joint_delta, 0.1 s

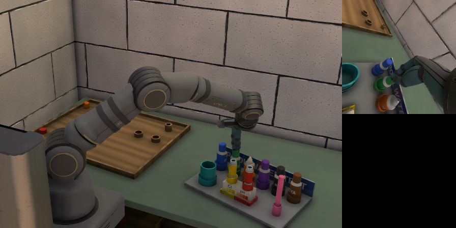R joints 57 46 17 70 27 55 -83, 498 -312 974, 0 0 -100, 92 39 0, 0, tips 13 36 104, 20 41 105, 5 40 104. Torso joints 577. Base. Camera -744 -634 1692, 82 36 -44, 41 -91 2

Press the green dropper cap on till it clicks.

R502500502503501499498501t501510496i499496499m500497498 B500500500
